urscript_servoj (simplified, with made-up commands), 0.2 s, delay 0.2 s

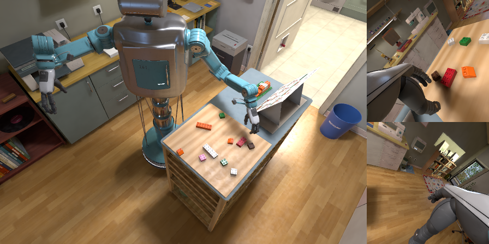R joints 78 55 -36 109 67 -105 38, 476 -318 442, 0 0 -100, 100 0 0, 96, tips 15 -12 123, 21 106 124, 4 106 125. L joints -17 26 45 108 36 -71 -3, 292 574 86, -1 0 -100, -89 -45 1, 52, tips 15 -13 124, 24 -80 126, 7 -81 125. Torso joints 432. Base. Camera 1047 257 1099, -60 -5 -80, -8 100 -1
right: servoj([1.3699, 0.9611, -0.6359, 1.9025, 1.1653, -1.8366, 0.6579])
right: rq_move(0)
right: set_thumb([0.015, -0.012, 0.123])
right: set_index([0.021, 0.106, 0.124])
right: set_middle([0.004, 0.106, 0.125])
left: servoj([-0.3014, 0.4504, 0.7939, 1.8827, 0.6275, -1.2477, -0.0584])
left: rq_move(117)
left: set_thumb([0.015, -0.013, 0.124])
left: set_index([0.024, -0.080, 0.126])
left: set_middle([0.007, -0.081, 0.125])
set_torso([0.432])
set_base([0.000, 0.000, 0.0000])

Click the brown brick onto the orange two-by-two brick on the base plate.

right: servoj([1.3694, 0.9632, -0.6342, 1.9053, 1.1674, -1.8370, 0.6591])
left: servoj([-0.0540, 0.5580, 0.6151, 1.5883, 0.5956, -1.1683, -0.1194])
left: rq_move(118)
left: set_middle([0.007, -0.080, 0.125])
